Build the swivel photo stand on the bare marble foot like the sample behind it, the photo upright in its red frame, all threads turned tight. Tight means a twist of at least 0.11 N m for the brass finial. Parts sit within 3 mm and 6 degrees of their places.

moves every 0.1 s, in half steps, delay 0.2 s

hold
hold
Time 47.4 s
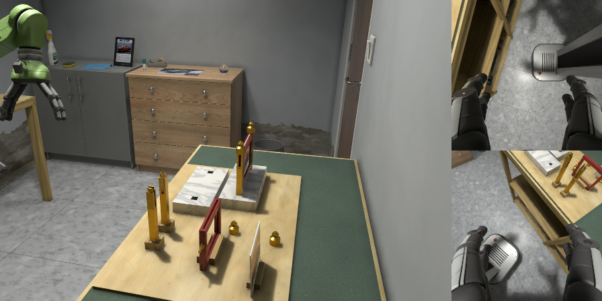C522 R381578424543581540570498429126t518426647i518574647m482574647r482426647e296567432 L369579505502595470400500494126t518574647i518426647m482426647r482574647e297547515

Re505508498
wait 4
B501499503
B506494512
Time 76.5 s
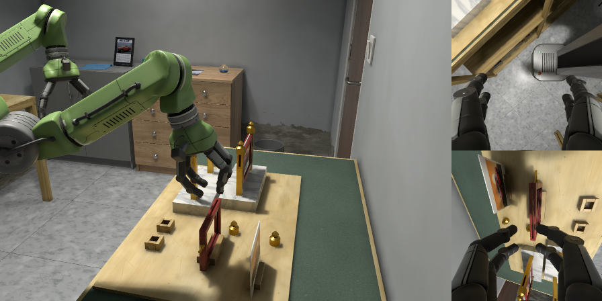C522 R497593430531595506407529523030t519477647i518523647m482523646r482477647e407563416 L391579513517595475417500444126t518574647i518426647m482426647r482574647e323548486

R572508425494502536500
R556516443495502528500
R529524467496500517500
R510524487
R499516498 L494500501
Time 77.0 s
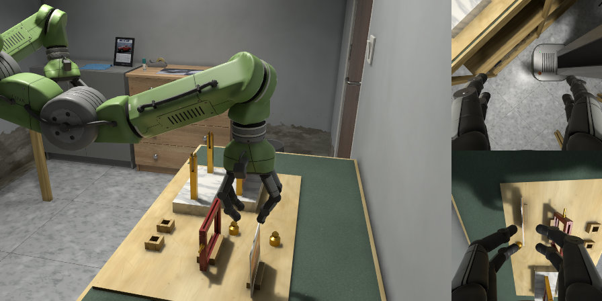C522 R516595409503600501403503522030t519477647i518523647m482523646r482477647e438548412 L391579513517595475417500444126t518574647i518426647m482426647r482574647e323548486

hold
hold
hold
hold
hold
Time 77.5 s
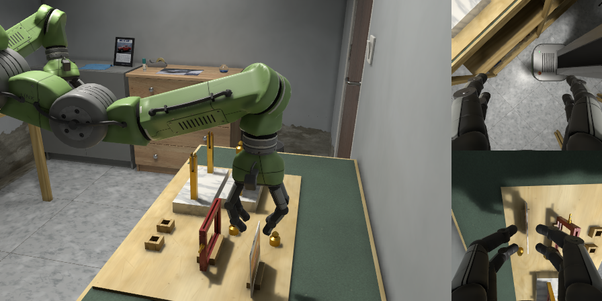C522 R517599407501600500402500522030t519477647i518523647m482523646r482477647e441548411 L391579513517595475417500444126t518574647i518426647m482426647r482574647e323548486

R496520502498500501500t500503500i500497500m500498500r500503500
R495542502t500502500
R495546502t500506498i500491497m500491498r500509497
R496534502t500504500i500496500m500496500r500504500
R498518501t500504501i500496501m500496501r500504501
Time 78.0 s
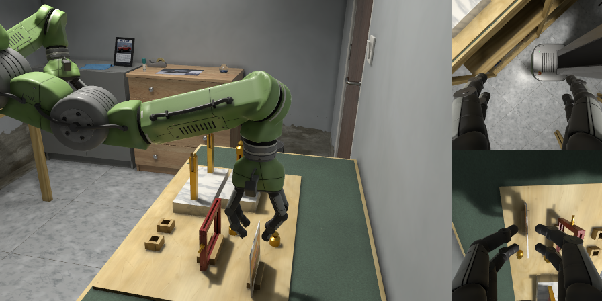C522 R517603407500600499402500522026t519479647i518521647m482522646r482479647e441550411 L391579513517596475417500444126t518574647i518426647m482426647r482574647e323548486

R498504501t500502501m500498501
Rt500504498i500494498m500493498r500506498
Rt500503500i500498500m500498500r500502500
Rt500504500i500495500m500496500r500505500
Ri500497501m500498501r500503501
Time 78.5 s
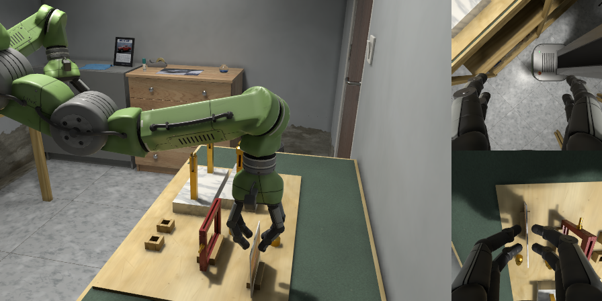C522 R517608407500600499402500522016t519484647i518516647m482516647r482484647e440552411 L391579513517596475417500444126t518574647i518426647m482426647r482574647e323548486

Rt500504500i500495500m500496500r500504500
Rt500504500i500495500m500496500r500505500
Rt500504500i500495500m500496500r500505500
Rt500504500i500495500m500496500r500505500
Rt500500501i500499500m500496500r500504500
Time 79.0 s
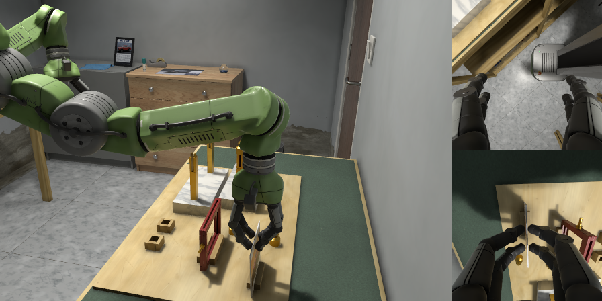C522 R517608407500600499402500522002t519491646i518509647m482510646r482490647e440552411 L391579513517596475417500444126t518574647i518426647m482426647r482574647e323548486

Rt500501500i500497499m500499500r500502499
Rt500506497i500490495m500492496r500509495
Rt500511494i500482491m500485492r500516491
Rt500514493i500479489m500481490r500520489
hold
Rt500512494
hold
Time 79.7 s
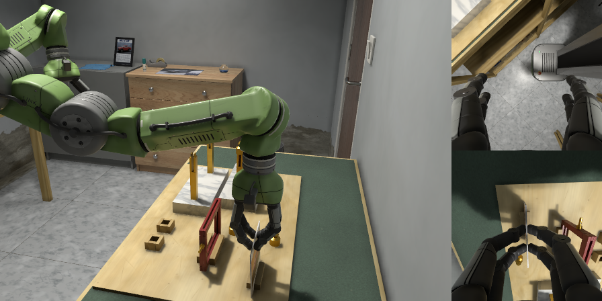C522 R517608407500600499402500522000t519494646i518507647m482507646r482494646e440552411 L391579513517596475417500444126t518574647i518426647m482426647r482574647e323548486

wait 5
R496474502
R495452502
R490436507
R479432516501500502500
R459424536503500501500
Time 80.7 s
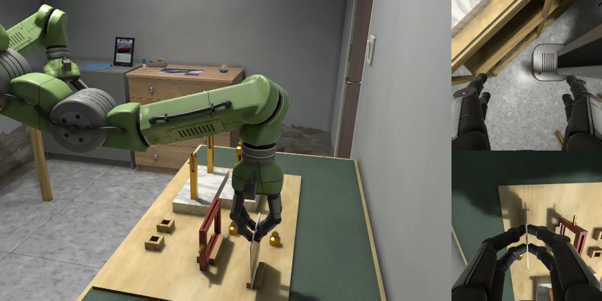C522 R517604407500600499402500522000t519494646i518506646m482507646r482494646e440550412 L391579513517596475417500444126t518574647i518426647m482426647r482574647e323548486

R440422552504500500500
R433428558
R435438557503500501500
R443454549503500501500
R453468538
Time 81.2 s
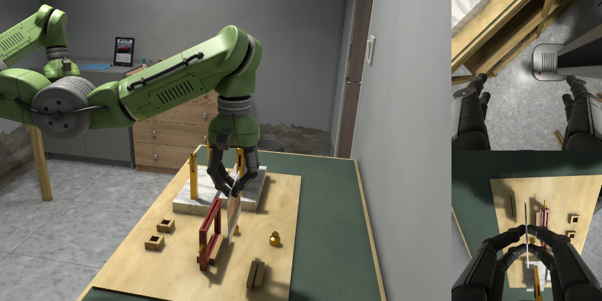C522 R505583418501600501402501522000t519494646i518506646m482507646r482494646e432546415 L391579513516596475417500444126t518574647i518426647m482426647r482574647e323548486

R465484529503500503500
R473498523
R484516514
R491526504
R496518500
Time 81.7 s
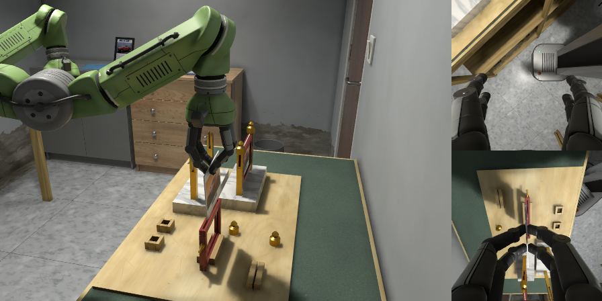C522 R495578427501600503402500522000t519494646i518506646m482507646r482494646e423543417 L391579513517596475417500444126t518574647i518426647m482426647r482574647e323548486

hold
hold
hold
Rr500518491
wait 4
R500500500
R499504498502502504500
R499508498501502506500
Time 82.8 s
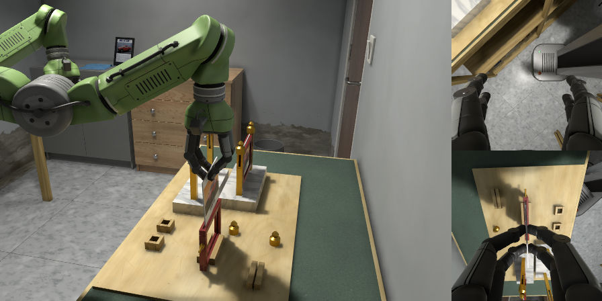C522 R494582427500600504402500522000t519494646i518506646m482507646r482494646e422545417 L391579513517595475417500444126t518574647i518426647m482426647r482574647e323548486

R498508496e502494499
R497506497e497496499
R496506500498500501500e496496502
R497506503496500500500e500494504 Le500502500
R500506504494500501500e502494505 Le500504500
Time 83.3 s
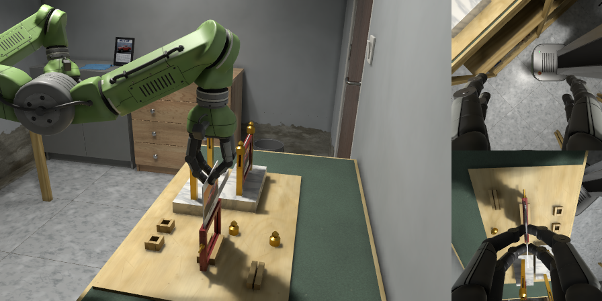C522 R495584427497600504403497523000t519494646i518506646m482507646r482494646e423544417 L391579513517596475417500444126t518574647i518426647m482426647r482574647e323547486

R500506504
R499502503
hold
hold
Rt500513493
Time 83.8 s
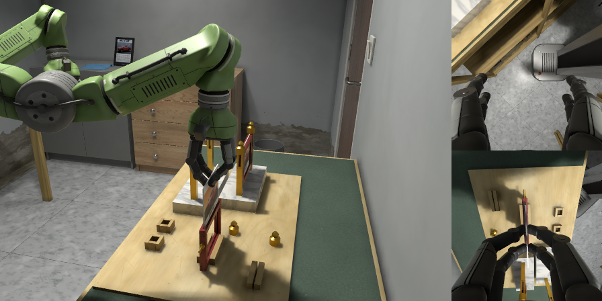C522 R495586428497600500403497523000t519494646i518506646m482507646r482494646e423544418 L391579513517595475417500444126t518574647i518426647m482426647r482574647e323548486

hold
R498506501498500501500
R498522501
R497538499
R497546499
R497548499
R497546499
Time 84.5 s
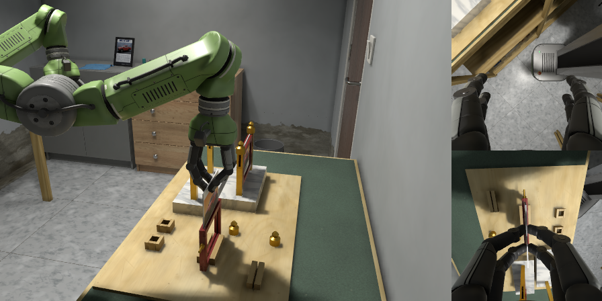C522 R495589428496600500403496523000t519494646i518506646m482507646r482494646e423546418 L391579513517595475417500444126t518574647i518426647m482426647r482574647e323548486

R497544499
R497540499
R497532499
R497514499
hold
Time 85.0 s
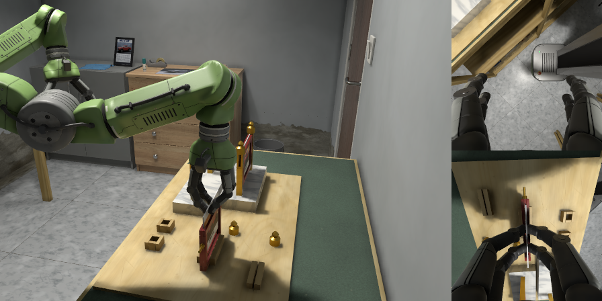C522 R495602427496600500403496523000t519494646i518506646m482507646r482494646e422553418 L391579513517595475417500444126t518574647i518426647m482426647r482574647e323548486

hold
hold
Rt500507497i500489495m500490496r500510496
Rt500501500i500499500m500499500r500501500
Rt500499500i500501500m500501500r500499500
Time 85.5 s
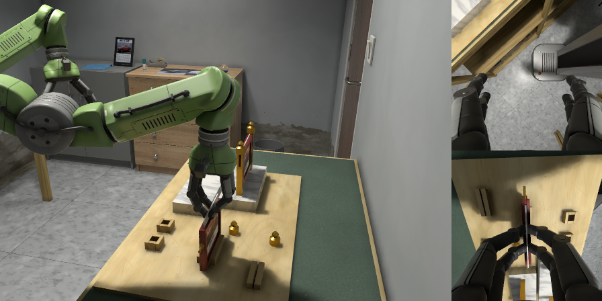C522 R495604427496600500403497523000t519494646i518506646m482507646r482494646e422554418 L391579513517595475417500444126t518574647i518426647m482426647r482574647e323548486

Rt500499500i500502500m500501500r500498500
Rt500498500i500502500m500502500r500498500
Rt500498500i500503500m500502500r500497500
Rt500492499i500510500m500509500r500490500
Rt500491500i500514500m500510500r500486501
Ri500510500m500507500r500485501
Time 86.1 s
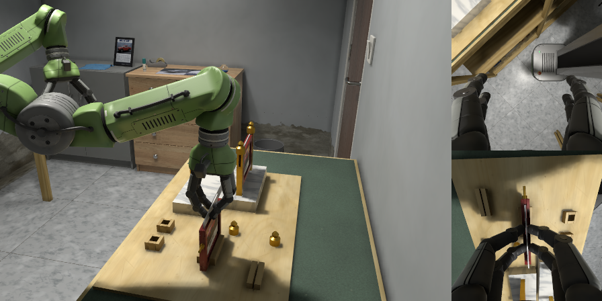C522 R495604427496600500403497523002t519491647i518508646m482510646r482493646e422554418 L391579513517595475417500444126t518574647i518426647m482426647r482574647e323548486

Ri500504500r500487501
Rm500501500r500490501
Rt500499500i500499500r500498501
Rr500504501
Rr500506500
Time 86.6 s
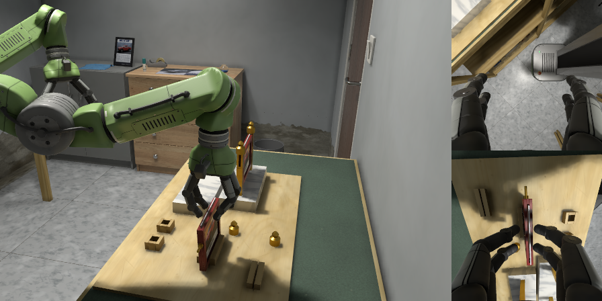C522 R495605427496600500403496523022t519482647i518520646m482518646r482475646e422554418 L391579513517595475417500444126t518574647i518426647m482426647r482574647e323548486

hold
hold
hold
hold
hold
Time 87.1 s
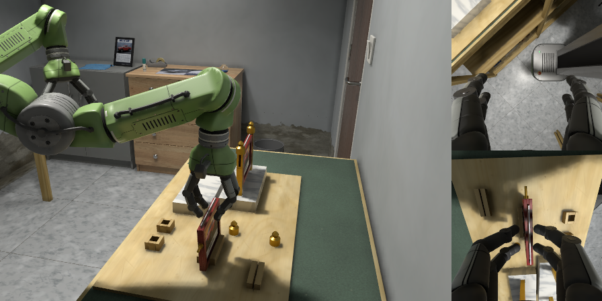C522 R495604427496600500403496523022t519481647i518519646m482519646r482480646e422554418 L391579513517595475417500444126t518574647i518426647m482426647r482574647e323548486

hold
hold
hold
hold
R497500499t500499500i500501500m500501500
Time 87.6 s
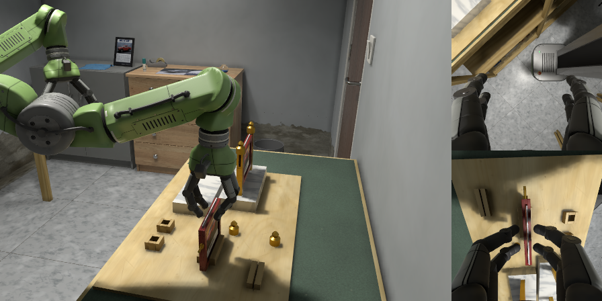C522 R495604427496600500403496523022t519481647i518519646m482519646r482480646e422554418 L391579513517595475417500444126t518574647i518426647m482426647r482574647e323548486

R497506499499498498500
R498514501500498496500
R496516502500498496500
R496514500500498496500
R497508499
